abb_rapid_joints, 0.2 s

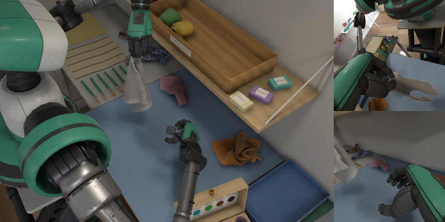R joints 19 67 -42 119 94 -27 13, 392 -97 197, -17 70 -69, 93 34 12, 52, tips 15 13 124, 21 80 125, 4 81 125, -13 81 121, -28 83 109. L joints 80 40 -53 97 120 -106 -61, 379 112 424, 0 1 -100, 62 79 0, 1, tips 19 -42 123, 21 -59 125, 4 -58 124, -12 -54 122, -27 -56 109. Torso joints 349. Base. Camera -26 -653 1092, 38 55 -75, 83 -56 1
T_ROB_R: MoveAbsJ [18.9,66.7,-42.0,119.5,94.1,-26.5,13.4], vmax, fine, tool0;
T_ROB_R: g_MoveTo 52.3;
T_ROB_R: Set_thumb [15.0,13.2,124.4];
T_ROB_R: Set_index [20.9,80.3,125.2];
T_ROB_R: Set_middle [4.0,80.7,125.4];
T_ROB_R: Set_ring [-12.8,81.0,121.2];
T_ROB_R: Set_little [-27.6,83.0,109.2];
T_ROB_L: MoveAbsJ [79.6,40.1,-52.6,97.3,120.5,-106.2,-60.6], vmax, fine, tool0;
T_ROB_L: g_MoveTo 1.1;
T_ROB_L: Set_thumb [19.5,-42.3,122.6];
T_ROB_L: Set_index [20.7,-59.3,125.2];
T_ROB_L: Set_middle [4.0,-57.6,123.9];
T_ROB_L: Set_ring [-12.3,-54.1,122.0];
T_ROB_L: Set_little [-27.5,-56.3,109.5];
Set_torso [348.6];
Set_base [0.0,0.0,0.0];

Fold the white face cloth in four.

T_ROB_R: MoveAbsJ [20.1,57.3,-41.6,114.9,102.2,-29.4,13.4], vmax, fine, tool0;
T_ROB_R: g_MoveTo 51.8;
T_ROB_R: Set_thumb [14.3,13.1,124.4];
T_ROB_R: Set_middle [4.0,80.6,125.4];
T_ROB_R: Set_ring [-12.8,81.5,121.2];
T_ROB_R: Set_little [-27.6,83.4,109.2];
T_ROB_L: g_MoveTo 0.0;
T_ROB_L: Set_thumb [16.8,-52.8,118.5];
T_ROB_L: Set_index [20.9,-50.2,122.1];
T_ROB_L: Set_middle [4.2,-55.4,122.9];
T_ROB_L: Set_ring [-12.3,-54.0,122.0];
T_ROB_L: Set_little [-27.4,-57.1,109.5];
